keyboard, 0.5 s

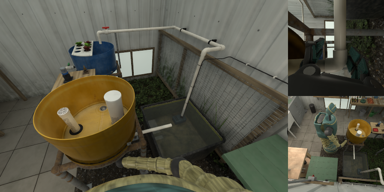R -169 1030 574, 6 10 99, -28 96 -8, 75. Base. Head -9 41. Camera 1495, 0 66 75, 100 0 0

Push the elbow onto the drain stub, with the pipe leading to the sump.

> f4 l1 x3
